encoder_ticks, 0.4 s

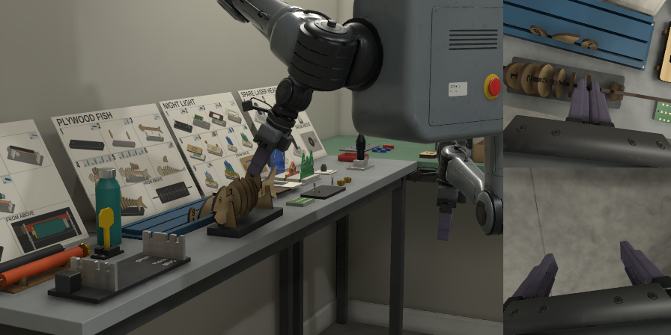R joints -10 -4 29 118 15 -103 99, 324 -431 812, 9 -1 -100, 60 -80 6, 94. L joints 114 -5 -126 93 -68 -1 35, 532 25 990, 42 24 -88, 49 -87 0, 5. Torso joints 516. Base. Camera -1063 1220 1321, 79 -59 -16, -60 -80 -1
1937,2005,2382,3392,2220,871,3173,94,3344,1986,618,3109,1274,2034,2449,5,516,0,0,2048

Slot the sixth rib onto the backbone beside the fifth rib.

1937,2005,2382,3392,2220,871,3173,94,3332,1982,612,3104,1278,2025,2451,0,516,0,0,2048
